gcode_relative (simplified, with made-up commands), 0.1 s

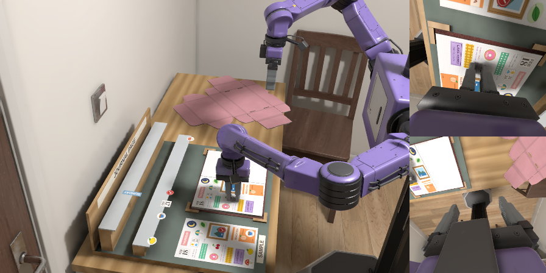R 459 -80 285, 0 0 -100, 0 -100 0, 94. L 532 246 43, -7 0 -100, 100 0 -7, 16. Base. Camera 455 1256 919, 14 -82 -55, -98 -18 2

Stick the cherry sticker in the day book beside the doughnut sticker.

T2 G91 G1 X0.1 Y-0.1 Z-0.7
